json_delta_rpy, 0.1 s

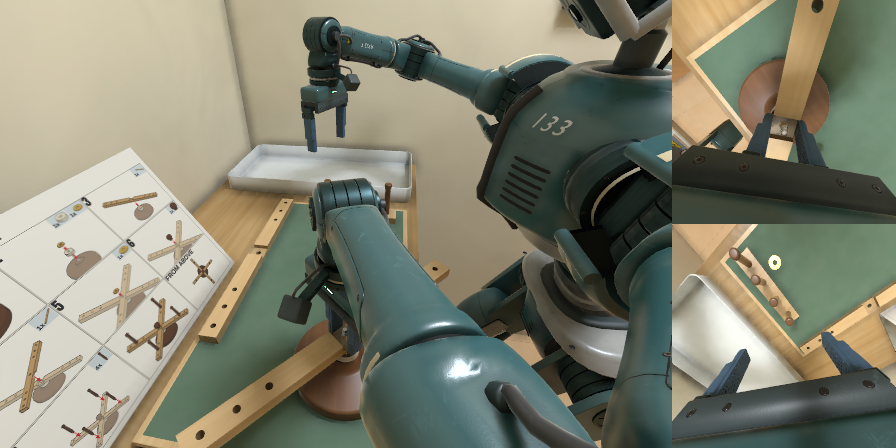R 458 -226 215, -1 0 -100, 44 90 0, 100. L 354 206 91, 0 0 -100, 74 -67 0, 32. Base. Camera 314 478 474, 15 -81 -57, -99 -16 -2

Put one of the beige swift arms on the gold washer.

{"right": {"position": {"x": 8.6, "y": 13.1, "z": -8.3}, "rotation": {"roll": 0.0, "pitch": 0.1, "yaw": -3.9}, "grip": 0.85}, "left": {"position": {"x": 0.4, "y": -0.9, "z": 10.3}, "rotation": {"roll": -0.1, "pitch": 0.5, "yaw": 3.4}, "grip": 0.43}}
